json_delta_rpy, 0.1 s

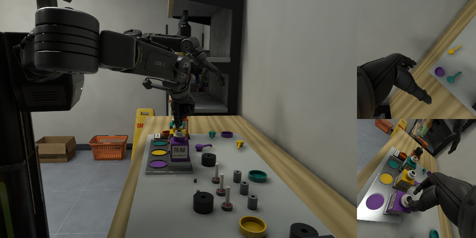R 442 -203 1017, 1 1 -100, 48 88 1, 11, tips 13 22 105, 13 53 106, 5 38 54, -9 35 49, -18 35 44. L 662 130 1092, 1 0 -100, -92 40 0, 81, tips 13 10 103, 18 -89 104, 3 -90 105, -11 -90 102, -24 -88 86. Base. Camera 275 -942 1217, 21 95 -24, 98 -22 0

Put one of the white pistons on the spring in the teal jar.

{"right": {"grip": 0.23, "thumb": {"thumb_x": 0.0, "thumb_y": 1.9, "thumb_z": -0.1}, "middle": {"middle_x": 0.0, "middle_y": 1.0, "middle_z": 0.1}, "little": {"little_x": 1.0, "little_y": -2.0, "little_z": 2.1}}}
